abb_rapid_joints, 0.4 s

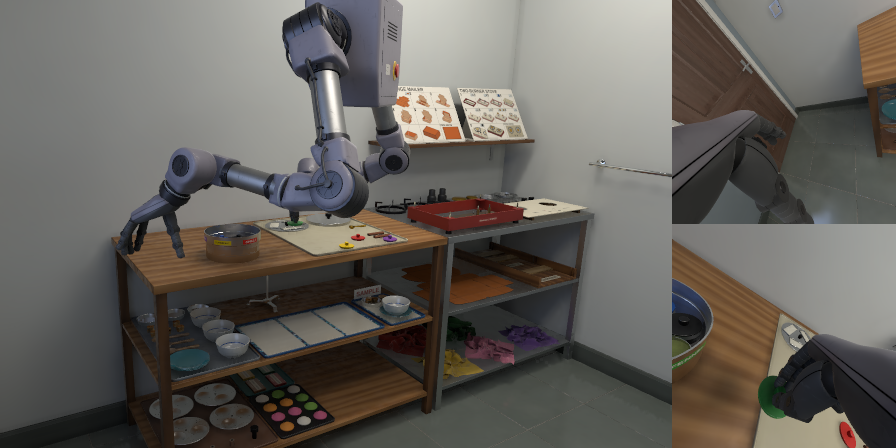R joints -21 21 96 -19 -57 74, 330 -480 123, 2 -3 -100, 57 -82 4, 5, tips 15 37 124, 21 58 126, 5 56 125, -12 42 56, -28 40 51. L joints -26 24 126 12 -62 16, 353 346 232, 0 0 -100, -100 0 0, 96, tips 15 12 123, 26 -105 124, 5 -106 125, -16 -106 122, -40 -102 103. Torso joints 695. Base. Camera -342 1361 593, 26 -93 -24, -96 -28 3
T_ROB_R: MoveAbsJ [-21.2,21.3,95.6,-18.8,-57.5,74.4], vmax, fine, tool0;
T_ROB_R: g_MoveTo 5.0;
T_ROB_R: Set_thumb [14.8,36.7,123.8];
T_ROB_R: Set_index [21.4,57.5,125.5];
T_ROB_R: Set_middle [5.0,56.0,124.9];
T_ROB_R: Set_ring [-11.7,42.5,55.8];
T_ROB_R: Set_little [-27.6,39.6,51.4];
T_ROB_L: MoveAbsJ [-25.6,24.5,126.1,12.4,-61.9,16.1], vmax, fine, tool0;
T_ROB_L: g_MoveTo 96.0;
T_ROB_L: Set_thumb [15.0,12.0,123.1];
T_ROB_L: Set_index [25.9,-105.4,124.4];
T_ROB_L: Set_middle [5.0,-106.2,125.3];
T_ROB_L: Set_ring [-16.1,-106.3,121.7];
T_ROB_L: Set_little [-39.7,-102.0,103.2];
Set_torso [695.3];
Set_base [0.0,0.0,0.0];

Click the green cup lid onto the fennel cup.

T_ROB_R: MoveAbsJ [-10.6,13.4,94.3,-17.6,-56.6,53.9], vmax, fine, tool0;
T_ROB_R: g_MoveTo 0.0;
T_ROB_R: Set_thumb [18.6,62.3,112.9];
T_ROB_R: Set_index [20.3,42.4,119.5];
T_ROB_R: Set_middle [5.0,44.1,119.0];
T_ROB_R: Set_ring [-11.6,42.2,56.1];
T_ROB_R: Set_little [-27.2,38.9,51.7];
T_ROB_L: MoveAbsJ [-25.6,24.6,126.1,12.5,-61.9,16.2], vmax, fine, tool0;
Set_base [0.0,-0.1,0.0];
